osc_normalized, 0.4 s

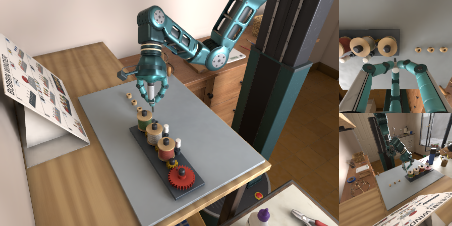R 485 3 1045, 0 -1 -100, -51 -86 0, 9, tips 0 -12 152, 11 6 152, -12 7 152. Base. Camera 761 565 1537, -39 -64 -66, -86 51 1

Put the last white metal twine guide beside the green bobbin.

[-0.006, 0.088, -0.055, -0.001, 0.001, 0.019, 1.00, 0.000, 0.000, 0.000, 0.000, 0.000, 0.000, 0.000, 0.000, 0.000, 0.000, 0.000, 0.000]
